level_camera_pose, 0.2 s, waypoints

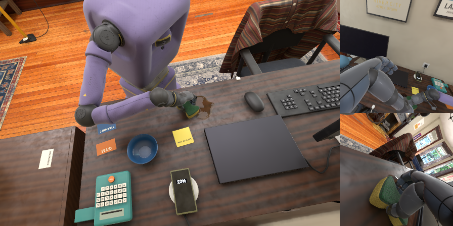R 26 689 429, 28 95 -12, 74 -14 65, 35, tips 16 13 106, 26 63 107, 7 63 107. L 167 260 644, -60 64 -49, -67 -6 74, 83, tips 17 11 104, 26 -92 107, 7 -92 107. Camera 713, -8 87 50, 100 9 0
R506672357528595488574486565035t500500500i500500500m500500500 L542565411440564451433494574083t500500500i500500500m500500500

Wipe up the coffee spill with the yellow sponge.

R515673364528595488574486566020t502510499i500496499m500496500 L542565411440563451433494574083
